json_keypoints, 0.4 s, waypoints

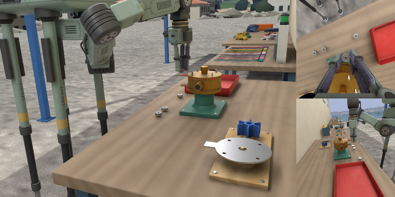R 556 66 154, 0 0 -100, 39 92 0, 24. Base. Camera 900 -967 350, -41 86 -29, 91 42 -5
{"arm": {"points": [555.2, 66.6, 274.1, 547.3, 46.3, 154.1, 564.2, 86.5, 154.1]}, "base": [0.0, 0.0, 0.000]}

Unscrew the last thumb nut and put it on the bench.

{"arm": {"points": [532.2, 72.3, 201.1, 514.5, 63.6, 81.1, 550.4, 80.2, 81.2]}, "base": [0.1, 0.0, 0.000]}
